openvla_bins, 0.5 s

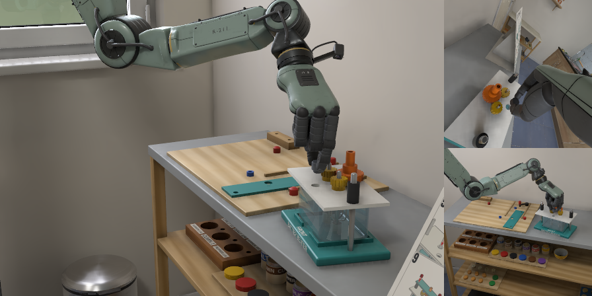R 166 19 1095, 1 97 25, 19 25 -95, 6, tips 20 38 148, 21 74 150, 8 54 76, -14 52 67. Camera 477, -1 -96 -28

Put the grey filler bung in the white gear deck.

127 131 129 129 128 128 0 128 128 128 128 128 128 128 128 128 128 128 128
